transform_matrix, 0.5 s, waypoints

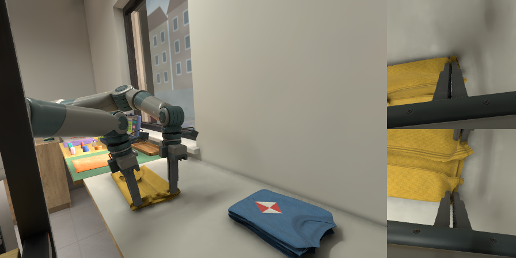R 636 -69 29, 13 10 -99, 62 -79 0, 6. L 738 12 28, -5 -5 -100, 61 -79 1, 4. Base. Camera 894 -643 353, -11 98 -17, 99 10 -6
right matrix: 0.775 0.617 0.134 0.636 0.609 -0.787 0.101 -0.069 0.168 0.003 -0.986 0.029; gripper: 0.006
left matrix: 0.787 0.615 -0.050 0.738 0.613 -0.789 -0.046 0.012 -0.067 0.006 -0.998 0.028; gripper: 0.004
base: 0.000 0.000 0.000

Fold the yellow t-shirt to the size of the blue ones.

right matrix: 0.787 0.603 0.132 0.624 0.593 -0.798 0.107 -0.050 0.170 -0.006 -0.985 0.069; gripper: 0.000
left matrix: 0.790 0.612 -0.051 0.726 0.610 -0.791 -0.041 0.031 -0.066 0.001 -0.998 0.068; gripper: 0.000
base: 0.000 0.000 -0.001
